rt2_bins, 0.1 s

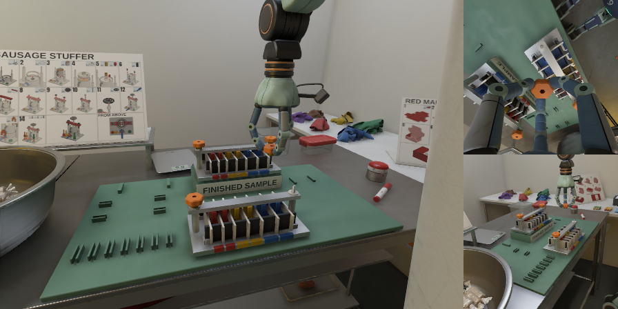R 368 -15 1060, 0 0 -100, -32 95 0, 30, tips 0 -21 146, 21 12 146, -21 12 147. Base. Camera -62 267 1225, 86 -36 -35, -38 -92 2

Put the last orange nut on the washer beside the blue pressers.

0 119 120 115 128 128 145 227 128 128 128 128 128 128 128 128 128 128 128 128
